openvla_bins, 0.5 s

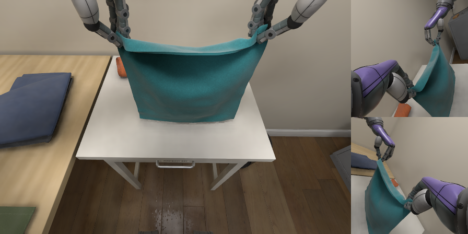R 157 -149 286, -17 37 91, -62 -76 20, 0, tips 19 44 123, 19 62 126, 4 56 124, -13 54 122. L -95 -150 287, 17 38 91, -63 76 -20, 0, tips 17 -32 123, 21 -46 124, 4 -43 124, -13 -47 122. Base. Head 0 56. Camera 1217, 0 -56 -83

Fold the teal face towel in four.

129 92 207 127 132 135 0 128 128 128 128 128 128 128 128 128 128 128 128 127 92 208 129 124 123 0 128 128 128 128 128 128 128 128 128 128 128 128 128 128 128 128 128
